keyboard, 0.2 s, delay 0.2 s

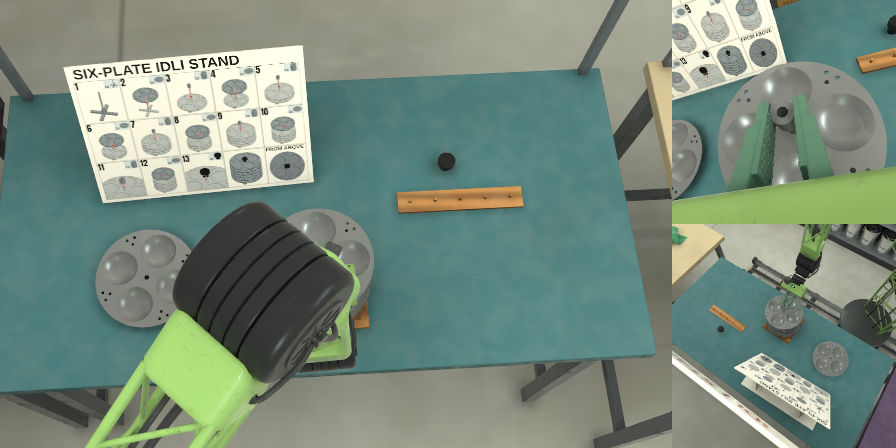R -19 1295 453, -5 59 81, 100 0 6, 18. Base. Camera 1497, 1 93 36, 100 -1 0

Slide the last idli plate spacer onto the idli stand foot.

> x8
